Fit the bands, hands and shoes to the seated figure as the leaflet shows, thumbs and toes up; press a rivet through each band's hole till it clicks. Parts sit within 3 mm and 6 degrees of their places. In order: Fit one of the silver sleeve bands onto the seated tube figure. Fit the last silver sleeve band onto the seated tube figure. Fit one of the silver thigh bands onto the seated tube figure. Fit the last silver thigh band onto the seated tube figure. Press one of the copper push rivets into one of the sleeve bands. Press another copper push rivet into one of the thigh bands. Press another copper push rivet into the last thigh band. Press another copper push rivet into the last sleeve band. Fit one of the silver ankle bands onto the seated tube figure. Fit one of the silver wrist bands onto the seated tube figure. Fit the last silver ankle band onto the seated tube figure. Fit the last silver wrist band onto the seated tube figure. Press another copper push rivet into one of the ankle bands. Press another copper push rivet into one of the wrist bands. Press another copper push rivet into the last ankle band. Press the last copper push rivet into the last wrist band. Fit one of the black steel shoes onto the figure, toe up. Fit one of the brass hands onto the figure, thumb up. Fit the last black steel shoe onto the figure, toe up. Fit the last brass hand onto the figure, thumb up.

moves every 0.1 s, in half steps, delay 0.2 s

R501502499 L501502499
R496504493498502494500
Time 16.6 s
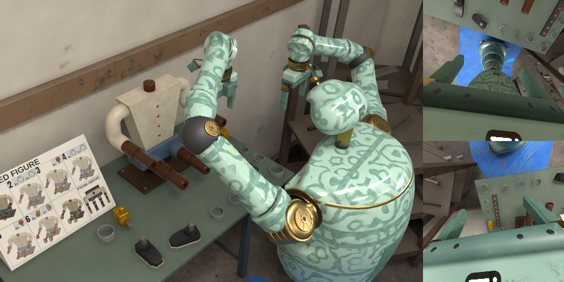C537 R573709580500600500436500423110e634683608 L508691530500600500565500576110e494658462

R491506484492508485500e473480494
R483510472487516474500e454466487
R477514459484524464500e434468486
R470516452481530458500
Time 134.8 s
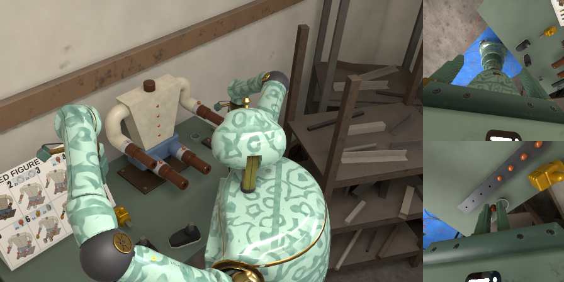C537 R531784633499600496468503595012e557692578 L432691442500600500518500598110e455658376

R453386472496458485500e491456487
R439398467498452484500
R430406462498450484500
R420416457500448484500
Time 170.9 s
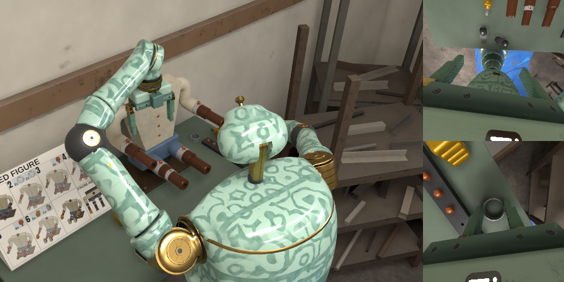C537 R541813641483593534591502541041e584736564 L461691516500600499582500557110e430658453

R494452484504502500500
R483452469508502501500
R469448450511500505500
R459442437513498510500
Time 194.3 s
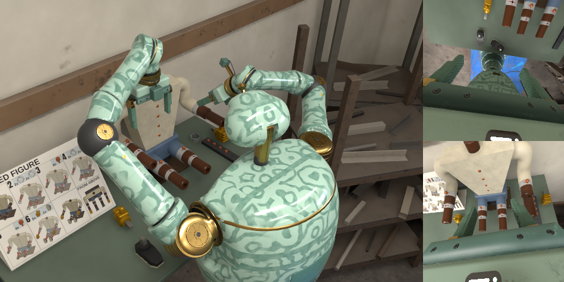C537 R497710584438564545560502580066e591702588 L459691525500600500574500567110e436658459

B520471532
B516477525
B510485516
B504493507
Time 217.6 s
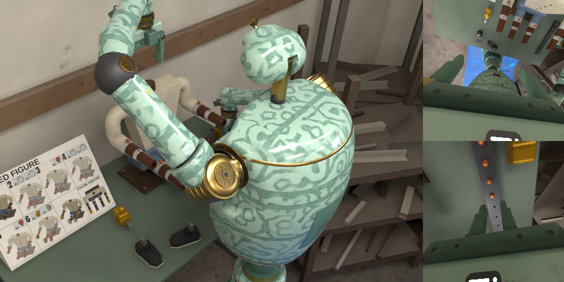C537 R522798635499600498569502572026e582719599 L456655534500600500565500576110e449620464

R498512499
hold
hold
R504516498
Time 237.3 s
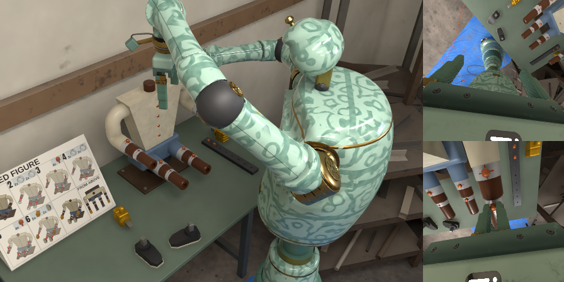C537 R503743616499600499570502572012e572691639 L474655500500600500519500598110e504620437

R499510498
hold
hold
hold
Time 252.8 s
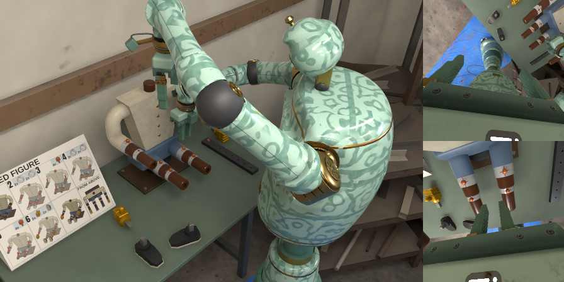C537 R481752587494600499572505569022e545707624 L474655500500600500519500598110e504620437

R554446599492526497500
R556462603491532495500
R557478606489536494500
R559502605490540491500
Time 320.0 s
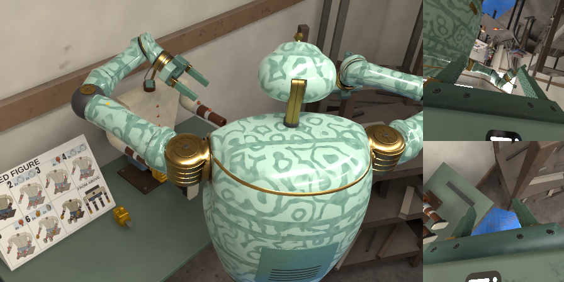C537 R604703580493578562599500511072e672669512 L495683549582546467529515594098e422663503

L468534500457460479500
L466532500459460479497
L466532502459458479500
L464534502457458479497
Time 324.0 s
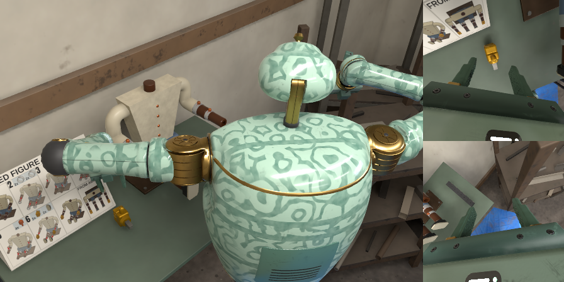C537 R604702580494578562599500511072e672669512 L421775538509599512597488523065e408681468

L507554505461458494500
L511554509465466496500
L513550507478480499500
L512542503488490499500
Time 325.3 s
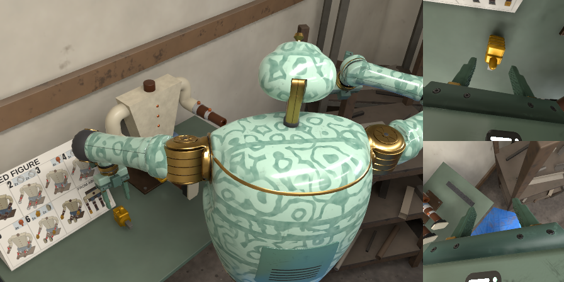C537 R604703580494578562599500511072e672669512 L423793539517596479579500561065e419693495

L507552493
L507548491
L507544491
L507542491
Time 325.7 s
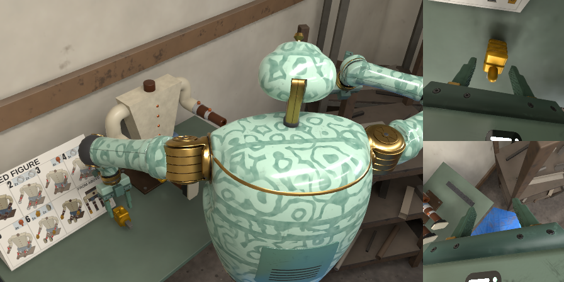C537 R604703580494578562599500511072e672669512 L425804537516596479579500561065e422699497

L505536493e513516509
L504522496
hold
hold
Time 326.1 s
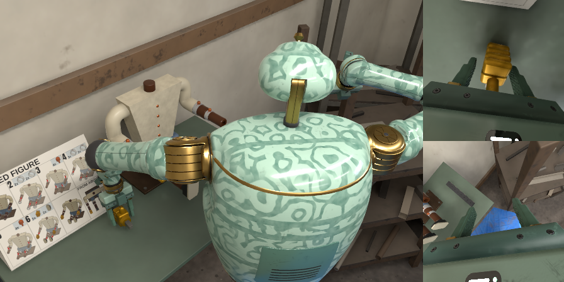C537 R604703580494578562599500511072e672669512 L426812535516596479579500561065e425705499

L500502500500500500466
hold
hold
hold
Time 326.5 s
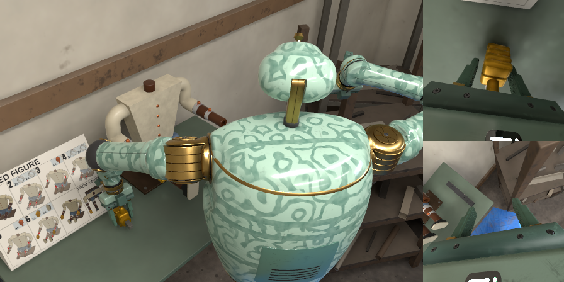C537 R604703580494578562599500511072e672669512 L426812535516597479579500561043e426705499

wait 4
L500504500
hold
hold
hold
L500482500
L498456498502502498500
L495424491501510492500
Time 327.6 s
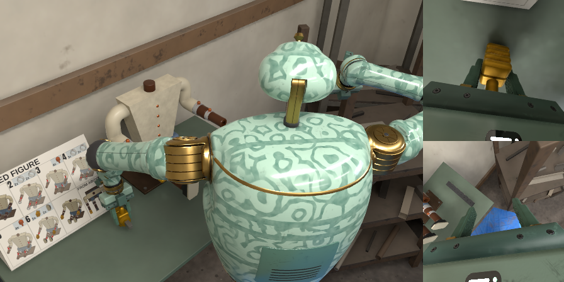C537 R604703580494578562599500511072e672669512 L426812535516597479579500561042e426705499

L494400481500518486500
L495384478502530482500
L502376480502540480500
L510374483504548479500
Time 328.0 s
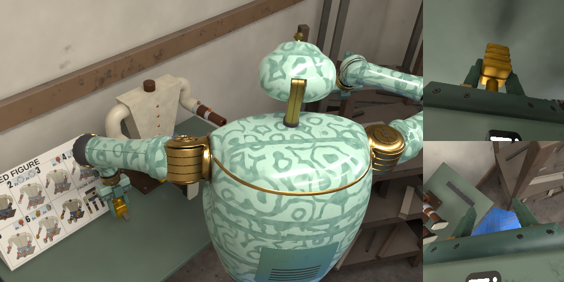C537 R604703580494578562599500511072e672669512 L425797533519596479583496556042e418695492

L517374488506552479500e479448456
L526378497508556481500
L535382506510558483500
L542392515510560485500
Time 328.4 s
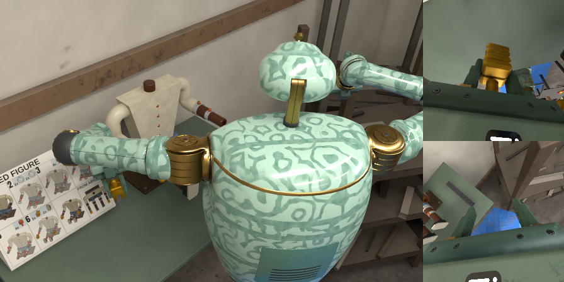C537 R604703580494578562599500511072e672669512 L426770530525594476595481525042e411683480

L547400525511562489500
L554416534511562493500
L561430543509562495500
L569448554510562499500
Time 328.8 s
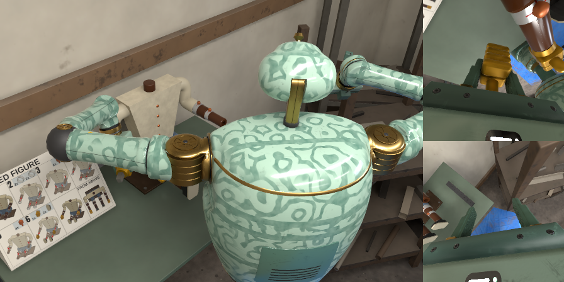C537 R604703580494578562599500511072e672669512 L435746533523593473594471481042e410677478

L578464561510562503500e534478585
L588482564508562503500
L594494568508560503500
L602508567508560503500
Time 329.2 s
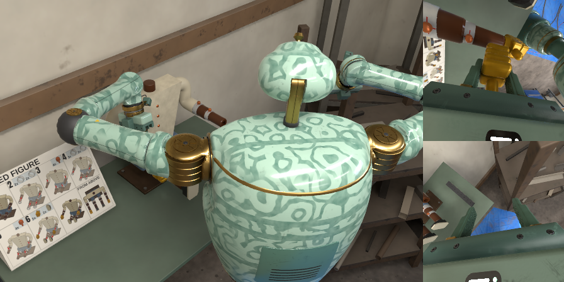C537 R604703580494578562599500511072e672669512 L449735544511595472574473439042e415673493

L606518562510560503500
L609524558512558501500
L609530554512560499500
L609532552512560499500
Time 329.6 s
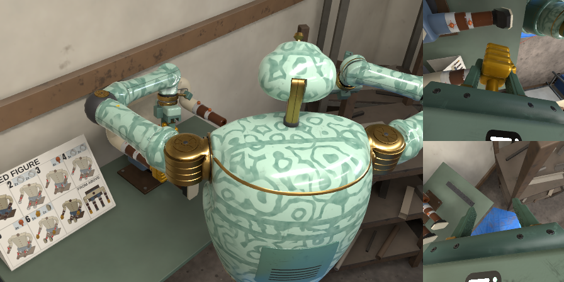C537 R604703580494578562599500511072e672669512 L470735558496597475540479411042e429673513

L606536550514560498500
L607538552516560498500
L605538552516560500500
L605536554516560502500
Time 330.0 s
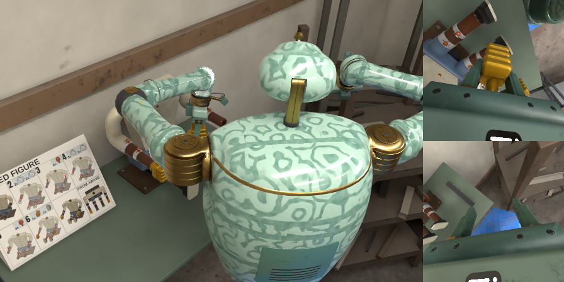C537 R604703580494578562599500511072e672669512 L494742569488598486497486401042e447680527

L603536556517560504500
L592534560517556506500
L577528559517550508500
L552520550515538508500
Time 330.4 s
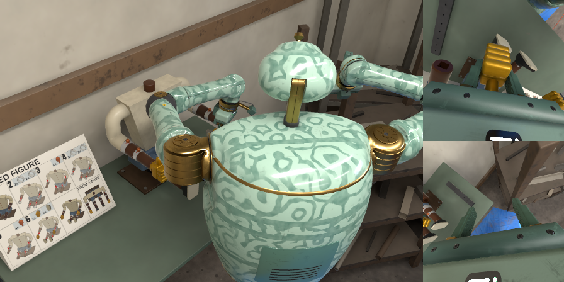C537 R604703580494578562599500511072e672669512 L516749580484599503454495411042e468688534

L530512537513526507500
L512508521
L501504506502504500500
hold
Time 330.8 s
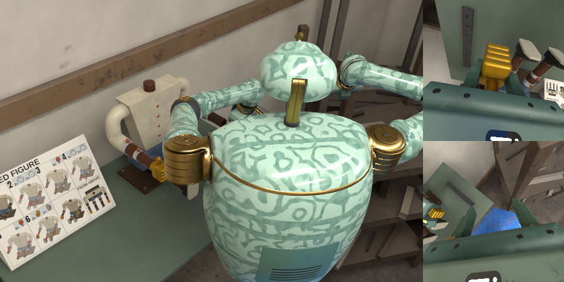C537 R605703580494578562599500511072e672669512 L529754591482597517430499428042e484692535

hold
hold
hold
L498500502
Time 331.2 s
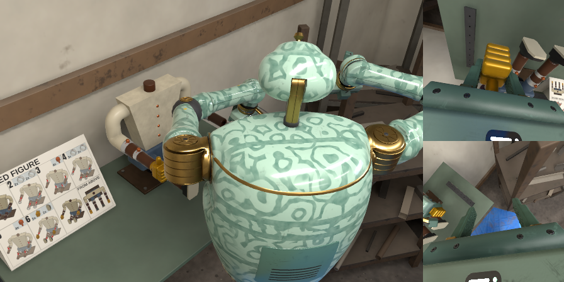C537 R604703580494578562599500511072e672669512 L530754592482597518429500430042e484693535

L495500505
L491500507
L491500507
L491498507
L493498507502500500500
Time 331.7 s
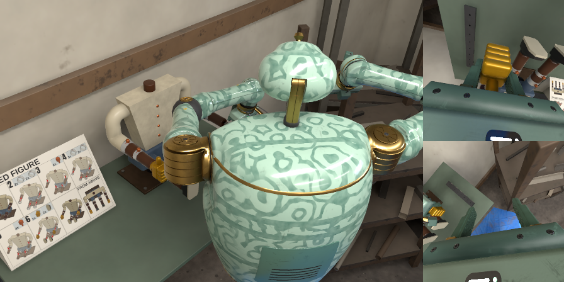C537 R604703580494578562599500511072e672669512 L529754593482597518429500430042e484693535

L493500507
L491500507
L491500507
L491500507
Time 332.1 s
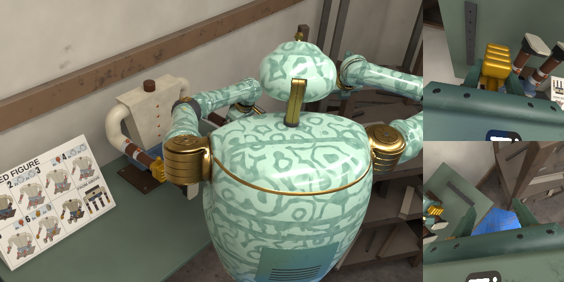C537 R604703580494578562599500511072e672669512 L527754594482597519429500430042e484693535

L493500507
L491500507
L491500507
L491500507
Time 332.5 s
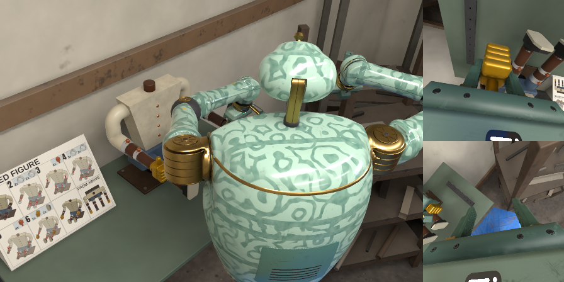C537 R604703580494578562599500511072e672669512 L525754596482597518429500430042e483693535

L493500507
L493500507
L493500507
L491500507
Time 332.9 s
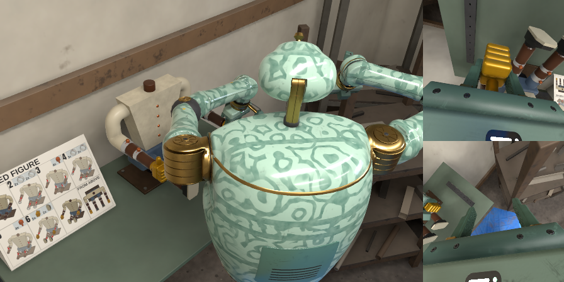C537 R604703580494578562599500511072e672669512 L523754598482597518429500430042e483693535

L491500507
L493500505500500500500
hold
hold
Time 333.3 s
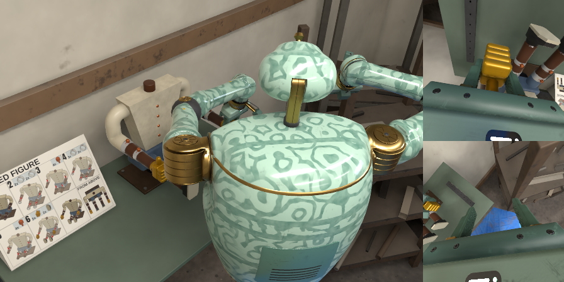C537 R604703580494578562599500511072e672669512 L522754599483597518429500430042e484692535

L498502500500500500500
hold
hold
hold
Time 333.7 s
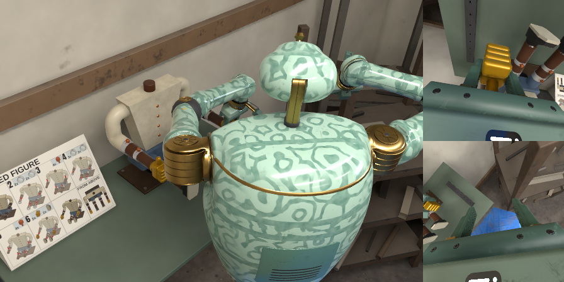C537 R605703580493578562599500511072e672669512 L522754599483597518429500430042e484693535

hold
L500500500
hold
hold
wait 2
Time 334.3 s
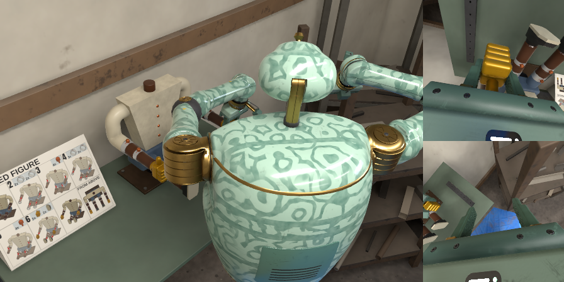C537 R604703580494578562599500511072e672669512 L522754599483597518429500430042e484692535

hold
hold
hold
L500502500500500500522
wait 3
L500498498
L500484498
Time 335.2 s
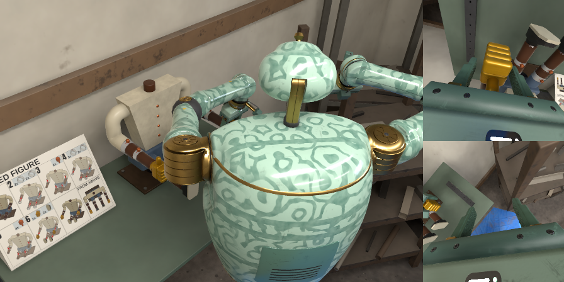C537 R604703580494578562599500511072e672669512 L522754600483597518429500430064e484692535

L502466496502500500500
L505448491
L511436487
L511436487
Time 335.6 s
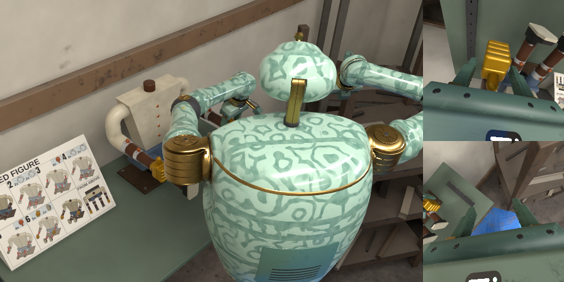C537 R604703580494578562599500511072e672669512 L522750599483597518429501430064e483691536

L511448489
L505472493
L502492498
hold
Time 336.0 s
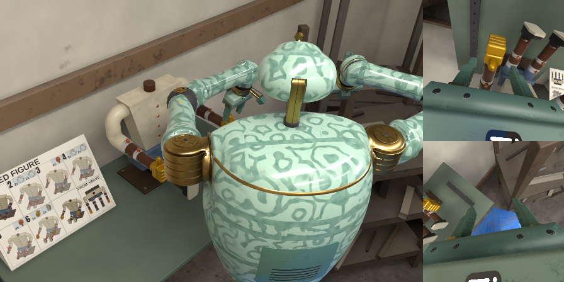C537 R604703580493578562599500511072e672669512 L524737597483597519429501430064e481684537

hold
L513488486
L529474472
L545456456498500500500
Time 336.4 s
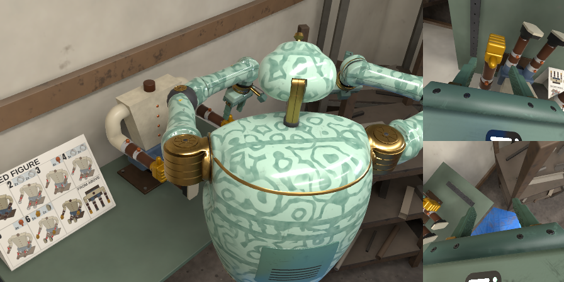C537 R604703580494578562599500511072e672669512 L524736597483597519429501430064e481684537

L558444445
L564438440
L559442439500500500500
L547454450
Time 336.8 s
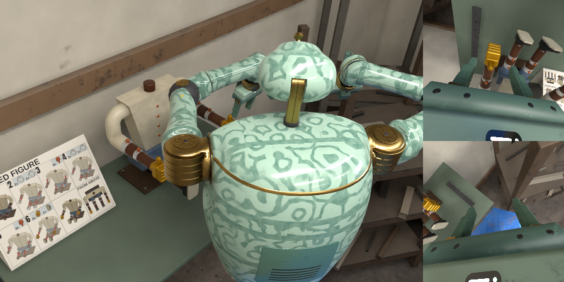C537 R604703580494578562599500511072e672669512 L533727588483597518429500430064e483678537

L530470464
L516486482
L504496496
hold
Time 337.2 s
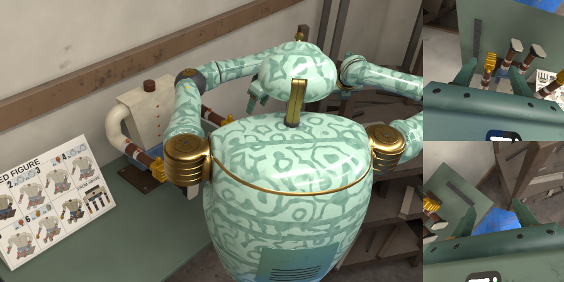C537 R604703580494578562599500511072e672669512 L543717578483597519429501430064e487669537

L500502498500500500500
L500502498
hold
hold
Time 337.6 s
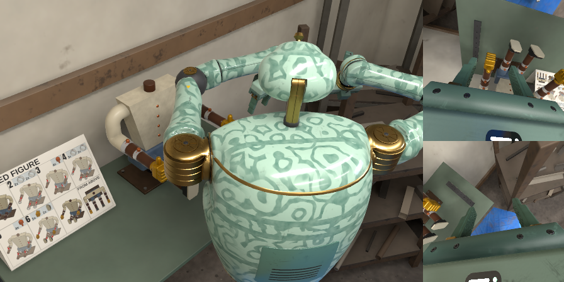C537 R604703580494578562599500511072e672669512 L544716577482597518429500430064e487668537

hold
hold
hold
hold
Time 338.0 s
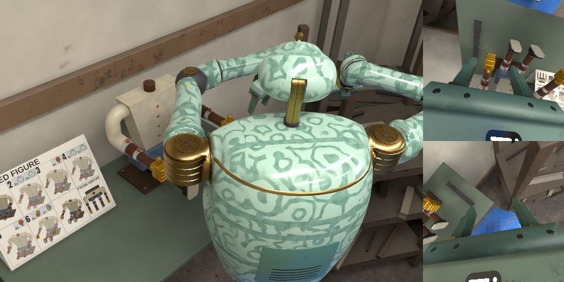C537 R604703580494578562599500511072e672669512 L544716577482597519429500430064e487668537

hold
hold
hold
hold
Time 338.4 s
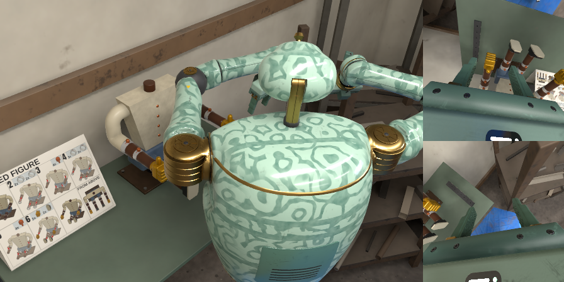C537 R604703580494578562599500511072e672669512 L544716577482597519429500430064e487668537

done
